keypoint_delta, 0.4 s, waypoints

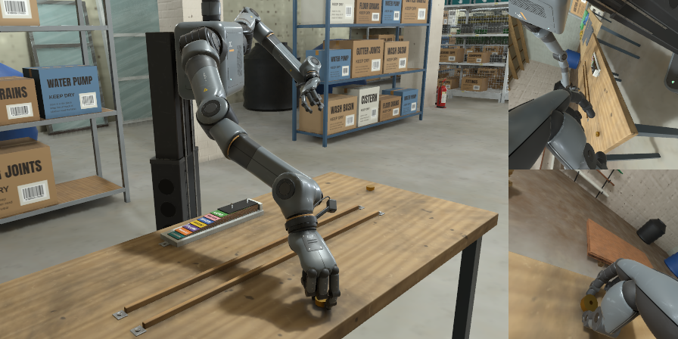R 121 509 805, -1 100 -1, 32 0 -95, 9, tips 16 29 123, 25 65 124, 6 44 67, -13 41 59. L 247 307 1859, 41 84 -35, 53 9 84, 36, tips 17 -10 113, 27 -82 114, 6 -44 74, -13 -40 66. Base. Camera 525, -1 28 96, 100 2 0

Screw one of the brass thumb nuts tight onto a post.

R500492500503499491497499509t503512497i499488496m500501497r500501498 L500500500503500503498500496t500500500i500500500m500500500r500500500 B500500500
